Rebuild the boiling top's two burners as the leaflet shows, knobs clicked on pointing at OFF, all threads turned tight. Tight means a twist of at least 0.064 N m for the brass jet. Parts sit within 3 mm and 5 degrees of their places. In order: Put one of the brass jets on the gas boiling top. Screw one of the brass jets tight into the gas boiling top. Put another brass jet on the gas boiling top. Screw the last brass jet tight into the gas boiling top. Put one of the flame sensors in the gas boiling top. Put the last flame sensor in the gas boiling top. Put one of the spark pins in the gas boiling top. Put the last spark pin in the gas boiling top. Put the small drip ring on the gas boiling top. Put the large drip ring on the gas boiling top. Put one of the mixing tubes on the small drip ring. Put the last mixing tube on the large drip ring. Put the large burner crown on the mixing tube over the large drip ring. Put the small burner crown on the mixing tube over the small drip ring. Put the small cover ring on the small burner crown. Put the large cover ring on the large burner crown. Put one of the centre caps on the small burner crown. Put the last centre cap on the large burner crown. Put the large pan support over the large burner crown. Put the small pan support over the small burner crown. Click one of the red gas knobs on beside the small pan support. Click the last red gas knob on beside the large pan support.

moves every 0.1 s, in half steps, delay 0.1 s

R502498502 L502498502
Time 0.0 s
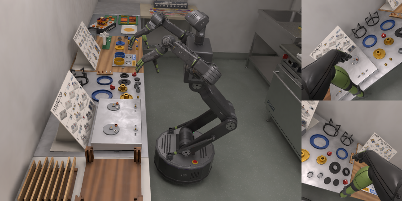C534 R488687706500600499400500508096t515488623i521606624m504606625r487607622l472604602e521659779 L504688617500600500600500493096t515512623i521394624m504394625r487393622l472396602e587668577

R502492502 L502492502
R502478502e500480498 L500478502e500482500
R502462502e500464498 L500460502e500464500
R500452502e500454498 L500450504e500454500
R500452504e500454498 L502450504e500456500
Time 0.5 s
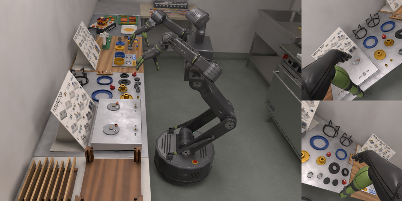C534 R488681706500600499400500508096t515488623i521606624m504606625r487607622l472604602e521655778 L504682617500600501600500493096t515512623i521394624m504394625r487393622l472396602e587663577

R502458502e500458498 L502456502e500462498
R502470502e498466500 L502470502e500472496
hold
hold
hold
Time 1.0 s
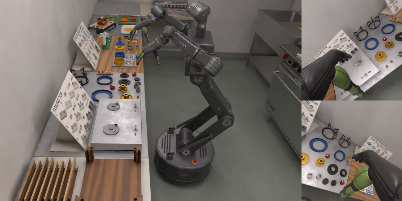C534 R488674706500600499400500508096t515488623i521606624m504606625r487607622l472604602e521646779 L504675617500600501600500493096t515512623i521394624m504394625r487393622l472396602e587654577

hold
hold
hold
Ri499500500m500490500r500497501
Ri497500500m500466493r500476499l501488505
Ri495500500m501446471r501442481l505457504
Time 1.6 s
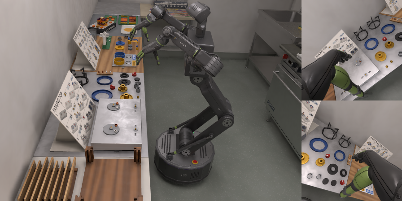C534 R488674706500600499400500508096t515488623i521606624m504604625r487606622l472604602e521646779 L504675617500600501600500493096t515512623i521394624m504394625r487393622l472396602e587655577

Ri495500500m502453457r502442455l507438480
Rm501475463r503465451l505452456
Rm501493482l502480459
Rm501498493l500499478
Rm500500495l500501493
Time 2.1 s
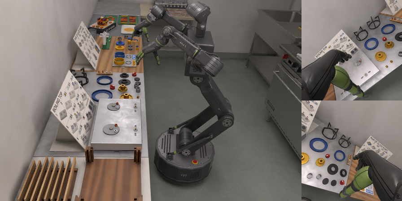C534 R488674706500600499400500508072t515488623i515605624m506544580r490540572l478537568e521646779 L504675617500600501600500493096t515512623i521394624m504394625r487393622l472396602e587655577

Rm500500496r500501496l501501496
hold
Rr500500498 B500502500
Rr500500499 B500506501
B500511501
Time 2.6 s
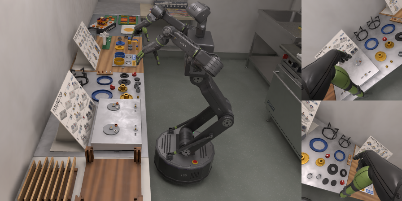C534 R488674706500600499400500508072t515488623i515605624m506544575r490540567l479539559e521646778 L504675617500600500600500493096t515512623i521394624m504394625r487393622l472396602e587655577

L502498498 B501516502
B501521502
B501526503
B501530504
B501534504
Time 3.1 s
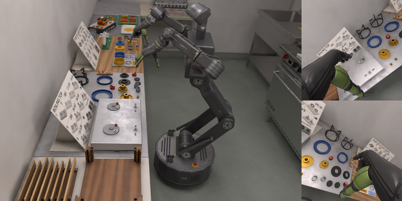C534 R487674696500600499400500507072t515488623i515605624m506544575r490540566l479539559e519646768 L503674607500600500600500494096t515512623i521394624m504394625r487393622l472396602e587655567

B501538504
B501542505
B502546506
B502549506
B502552506
